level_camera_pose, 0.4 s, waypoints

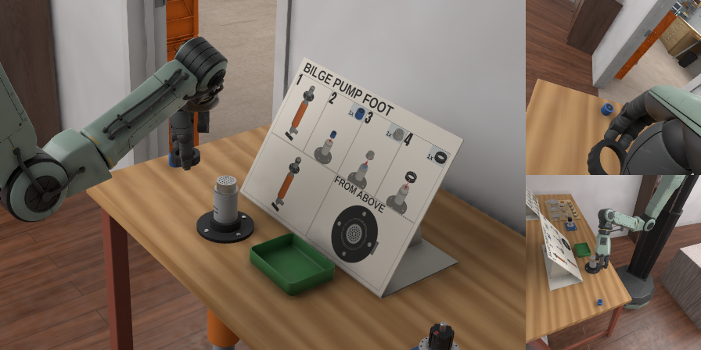R -122 782 1450, 0 100 1, -15 -1 99, 48, tips 19 24 149, 31 90 150, 8 92 149, -13 52 67. Base. Camera 918, 2 50 87, 100 -3 0
R470696612500600501485499599048t500500500i500500500m500500500r500500500 B500500500

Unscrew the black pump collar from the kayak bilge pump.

R463714616500600502510499599033t504519497i498486498m500496499
